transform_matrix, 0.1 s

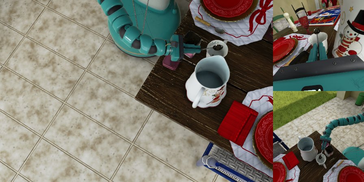R 356 560 138, -51 83 -24, 85 52 0, 7. Camera 933 730 1488, -19 -22 -96, -52 85 -9
matrix: -0.126 0.851 -0.509 0.356 0.210 0.525 0.825 0.560 0.970 -0.003 -0.245 0.138; gripper: 0.007

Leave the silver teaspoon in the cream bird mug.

matrix: -0.125 0.851 -0.509 0.356 0.210 0.525 0.825 0.560 0.970 -0.004 -0.245 0.138; gripper: 0.000
